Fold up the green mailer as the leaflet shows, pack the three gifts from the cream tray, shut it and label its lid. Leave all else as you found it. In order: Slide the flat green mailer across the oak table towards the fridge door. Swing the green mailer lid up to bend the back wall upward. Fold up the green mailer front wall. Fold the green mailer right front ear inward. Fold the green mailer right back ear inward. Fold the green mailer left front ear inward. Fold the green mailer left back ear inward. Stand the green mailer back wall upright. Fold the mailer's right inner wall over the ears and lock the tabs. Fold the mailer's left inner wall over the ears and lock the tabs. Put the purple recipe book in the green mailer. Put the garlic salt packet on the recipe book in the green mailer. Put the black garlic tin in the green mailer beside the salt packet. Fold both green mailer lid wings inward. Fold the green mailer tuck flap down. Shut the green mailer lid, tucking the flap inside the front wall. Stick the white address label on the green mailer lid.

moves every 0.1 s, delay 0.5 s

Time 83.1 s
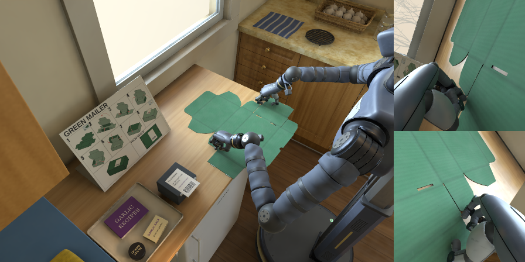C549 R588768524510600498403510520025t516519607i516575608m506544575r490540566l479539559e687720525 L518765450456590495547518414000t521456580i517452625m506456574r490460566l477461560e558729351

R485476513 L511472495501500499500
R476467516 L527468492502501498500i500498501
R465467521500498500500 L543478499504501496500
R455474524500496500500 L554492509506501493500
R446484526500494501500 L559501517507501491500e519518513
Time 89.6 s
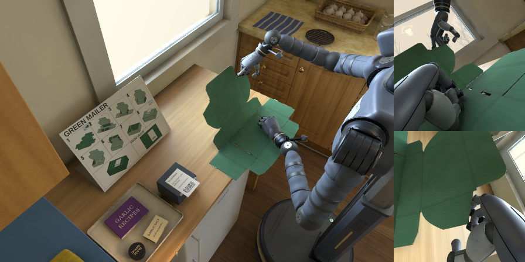C549 R562731532499600498410499456025t516519607i516575607m506544574r490540566l479539559e656707533 L578765488473570566526571435000t521456580i518452625m506456574r490460566l477461560e596748360

R509519471495490496500
R505527473496493496500i500501500
R503531474496494496500
R503533477497496496500
R503532481498497497500
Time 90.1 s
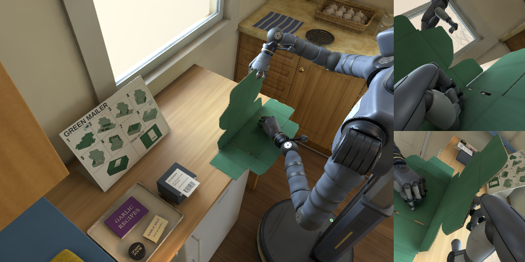C549 R572730517502599487435492425025t516519607i516574607m506544575r490540566l479539559e657709533 L578766488473570566526571435000t521456580i517452625m506456574r490460566l477461560e596748360

R505527484499497498500i500501501
R508522487i500502501
R510517489 Li501506498
R509514492
R506509496
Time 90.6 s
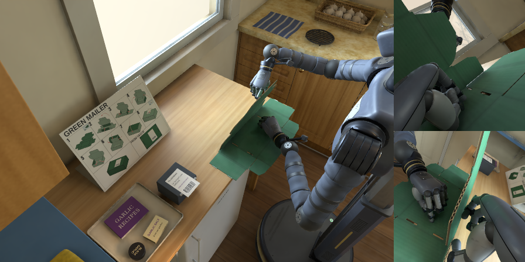C549 R575745504511598481442491419025t516519607i516574607m506544575r490540566l479539559e657716527 L578766488473570566526571435000t521456580i517452625m506456574r490460566l477461560e596748360

R500503500
R492494507
R485485514
R483475522500501500500i499500500
R484470527501502501500
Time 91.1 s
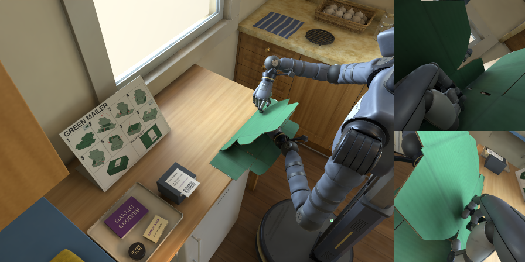C549 R579753499512598481443491418025t516519607i516576607m506544575r490540566l479539559e661720525 L578766488473570566526571435000t521456580i517452625m506456574r490460566l477461560e596748360

R485468533503506503500
R486470537504510505500
R487476539506516505500 Li501505498
R488484538507520504500i500499500
R491490538507522503500
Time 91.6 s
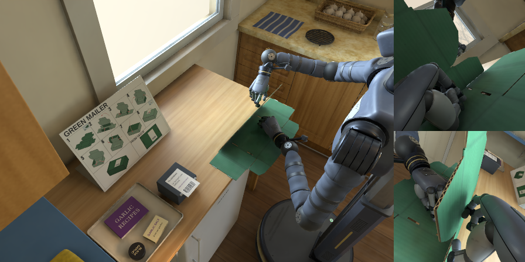C549 R573744507511598482442491419026t516519607i516576608m506544575r490540566l479539559e655715528 L578765488473570566526571435000t521456580i517453624m506456574r490460566l477461560e596748360

R495495539507521503500 L500504499i500503499
R504499541506517502500 L502495495
R515502541504513501500 L505485489
R533505528501512505500e546501505 L505475486498501500500
R548505511498513510500e572505500 L502471485496503499500i500499500
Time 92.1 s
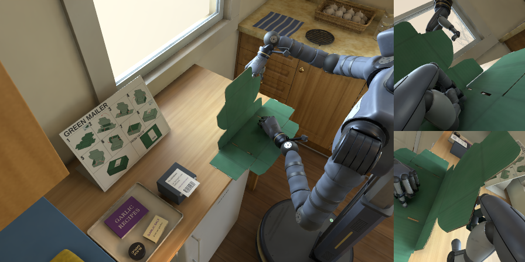C549 R566733527500600490421494439025t516519607i516575608m506544575r490540566l479539559e656708532 L578765488473570566526572435000t521456580i517453624m506456574r490460566l477461560e596748360

R558505497496514513500e588498495 L491471486491508498500i500498501e433478494
R556505491496513513500e591477494 L480473487486513497500e410462500
R535503492497508508500e560473497 L472476488482515497500e406447505
R512502496 L469478489481516496500i499498501e417437507
R499501499 L468479489481516496500
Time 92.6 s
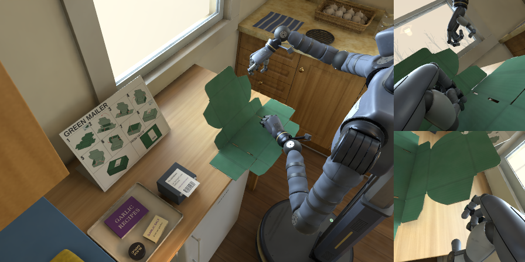C549 R577734544490599496408489462025t516519607i516575608m506544575r490540566l479539559e676708535 L580757483475572564526569432000t521456580i518455624m506456574r490460566l477461560e588745355

R498501500 L470478490482516496500
L482484494488511497500
L493492498
hold
hold
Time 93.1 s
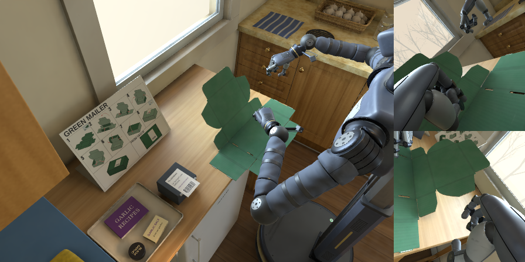C549 R592735541477597494406476475025t516519607i516575608m506544575r490540566l479539559e702700533 L567745476494590544508544411000t521456580i517453624m506456574r490460566l477461560e545718357

hold
hold
Rt502501500i500502501
Rt521511504i500515506m500500511r500499503l500500501
Rt543531499i501540505m498521541r499503524l500500512
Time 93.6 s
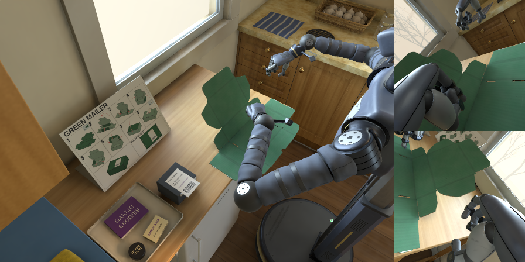C549 R592735541477597494406476475025t516519607i516575608m506544575r490540566l479539559e702701533 L563740474500594535500535406000t521456580i517452625m506456574r490460566l477461560e536705358

R500500500t550550486i504553497m497570548r495537552l494515536
Rt532562471i510551484m498603519r493590539l484555541
Rt502560465i509531483m500586492r494597510l480580515
Rt488540475i507513490l484566494
Rt489518488i502502498l495530486
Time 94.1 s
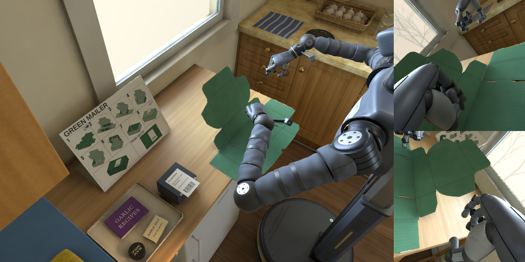C549 R592735541477597494406476475024t536528611i516591614m506544589r490539572l479539562e702701533 L563741474500594535500535406000t521456580i517452625m506456574r490460566l477461560e536705358

Rt494498505i496483515m500486509r500500501l500506495
Rt495482513i490452529m500443518r501466516l502487508
Rt485468515i492420526m501406492r505418504l509451512
Rt474457506i496423512m502415460r506410469l516425486
Rt469459495m502452453r505438447l515438463
